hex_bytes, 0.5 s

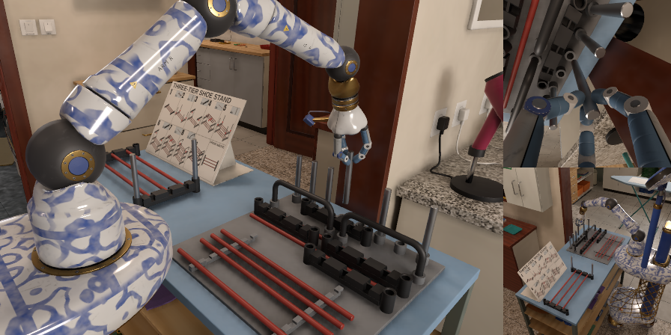R 256 362 909, 23 95 20, 70 -30 65, 10, tips 0 -12 146, 13 7 146, -12 6 146. Base. Camera 1366, 1 40 92, 100 -2 0

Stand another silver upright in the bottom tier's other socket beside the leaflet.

9EF6644D3800800800FFF80080D7F37F17FF7F180D7FF7F3800800800
